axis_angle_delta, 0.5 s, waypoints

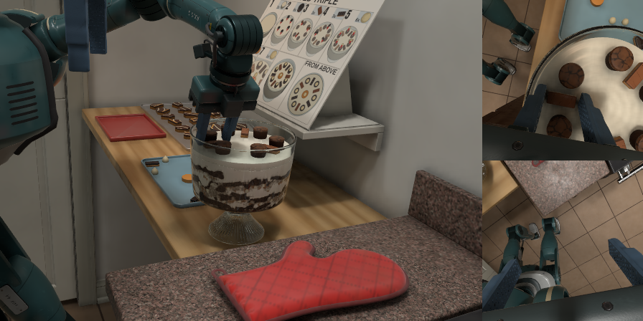R 280 -281 394, 0 1 -100, 0 -100 -1, 110. L 447 -8 208, -13 35 -93, 94 35 0, 41. Camera 391 -877 487, 12 93 -35, 99 -10 7

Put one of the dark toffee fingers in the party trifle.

right position: 0.0 0.0 0.0
left position: -0.9 2.5 4.0; rotation: -0.17 -0.05 -0.98 9.5; gripper: 2.6
